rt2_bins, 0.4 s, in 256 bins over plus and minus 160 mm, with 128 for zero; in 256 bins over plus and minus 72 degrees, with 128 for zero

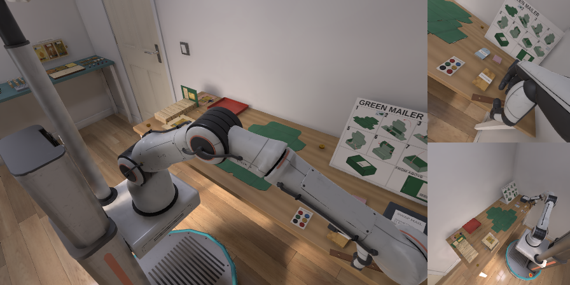R 321 -623 47, 1 9 -100, 100 2 1, 15, tips 24 41 155, 25 93 156, 9 62 105, -14 57 94, -31 55 85. Base. Camera -174 -594 749, 55 58 -60, 67 -74 -10

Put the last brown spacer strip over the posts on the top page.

0 129 123 116 120 127 151 226 128 128 128 128 128 128 128 128 128 128 128 128 128 128 128 128 128 128
